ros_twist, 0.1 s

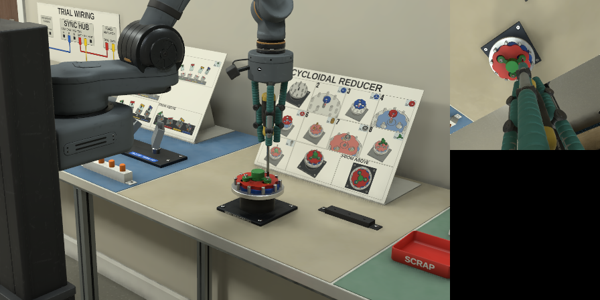R 486 -138 189, 0 0 -100, 20 -98 1, 28. Base. Camera -650 -1079 655, 69 65 -32, 69 -72 1

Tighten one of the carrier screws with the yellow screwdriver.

twist: {linear: {x: 0.000, y: 0.000, z: 0.000}, angular: {x: 0.02, y: -0.01, z: -2.27}}
gripper: {position: 0.000}
cmd_vel: {linear: {x: 0.000, y: 0.000}, angular: {z: 0.00}}
